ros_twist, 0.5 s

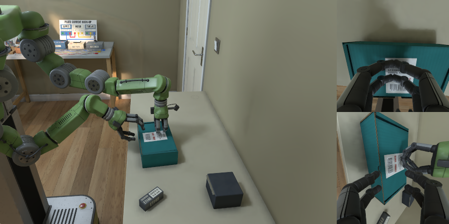R 527 -28 933, 76 7 -65, 65 4 76, 56, tips 19 -36 147, 18 35 147, -18 35 147, -18 -35 147. L 642 21 898, 0 0 -100, 9 -100 0, 0, tips 18 7 141, 18 -3 139, -18 -5 140, -18 5 140. Base. Camera 558 -1001 1604, 10 86 -50, 99 -11 2

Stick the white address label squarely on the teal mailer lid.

right_twist: {linear: {x: -0.004, y: -0.123, z: 0.028}, angular: {x: 0.31, y: 0.15, z: -0.36}}
right_gripper: {position: 0.069}
right_thumb: {thumb_x: 0.000, thumb_y: 0.000, thumb_z: 0.000}
right_index: {index_x: 0.000, index_y: 0.000, index_z: 0.000}
right_middle: {middle_x: 0.000, middle_y: 0.000, middle_z: 0.000}
right_ring: {ring_x: 0.000, ring_y: 0.000, ring_z: 0.000}
left_twist: {linear: {x: -0.013, y: -0.018, z: -0.019}, angular: {x: 0.00, y: 0.00, z: 0.00}}
left_gripper: {position: 0.019}
left_thumb: {thumb_x: 0.000, thumb_y: 0.062, thumb_z: 0.036}
left_index: {index_x: 0.000, index_y: -0.082, index_z: 0.053}
left_middle: {middle_x: 0.000, middle_y: -0.082, middle_z: 0.052}
left_ring: {ring_x: 0.000, ring_y: 0.083, ring_z: 0.053}
cmd_vel: {linear: {x: 0.000, y: 0.000}, angular: {z: 0.000}}
